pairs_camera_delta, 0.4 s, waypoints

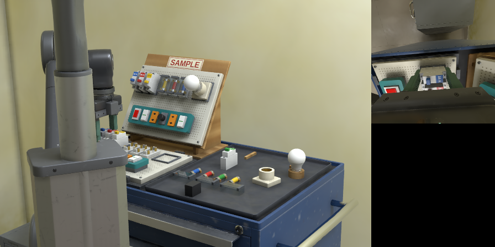R -236 42 1758, 2 96 27, 59 -23 77, 57. Base. Camera 547, -2 -96 -26

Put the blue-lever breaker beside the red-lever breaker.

position x=+0 y=-3 z=+0 rotation rx=-0.5 ry=-0.3 rz=-0.2 grip=+15 | base forward=+0 left=+1 turn_left=+0.0
